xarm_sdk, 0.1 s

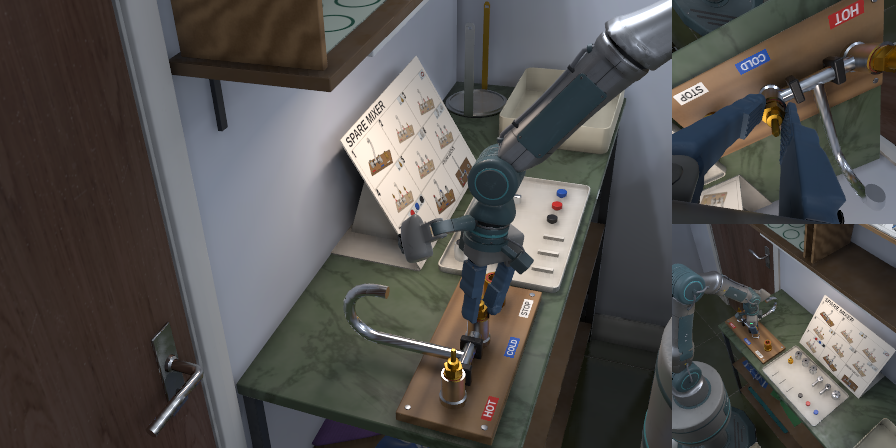R 353 307 86, 2 15 -99, 17 97 15, 24. Base. Camera -362 1015 924, 70 -45 -55, -58 -81 -8
arm.set_servo_cartesian([352.8, 306.7, 85.9, 171.2, -0.2, 169.8])
arm.set_gripper_position(229)
base.move(0.0, 0.0, 0.0)

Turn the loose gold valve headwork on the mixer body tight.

arm.set_servo_cartesian([358.5, 305.2, 86.5, 171.2, 0.2, 145.8])
arm.set_gripper_position(0)
